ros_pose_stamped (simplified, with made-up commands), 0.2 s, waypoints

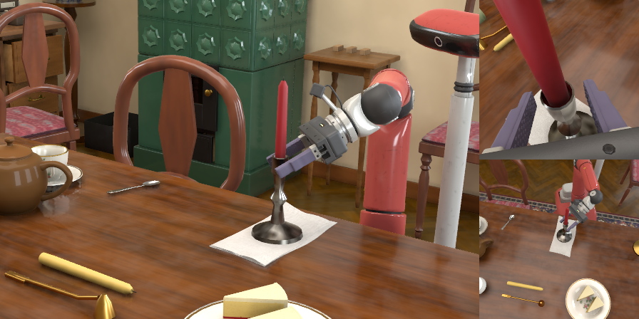R 407 -201 141, 35 -79 -50, -91 -41 0, 54. Camera 1806 -10 607, -93 -18 -31, -20 98 3
pose: {position: {x: 0.4072, y: -0.2013, z: 0.1413}, orientation: {x: 0.726, y: -0.473, z: 0.420, w: 0.271}}
gripper: {position: 0.0540}

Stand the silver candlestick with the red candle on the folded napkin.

pose: {position: {x: 0.4075, y: -0.2013, z: 0.1405}, orientation: {x: 0.726, y: -0.472, z: 0.420, w: 0.272}}
gripper: {position: 0.0622}
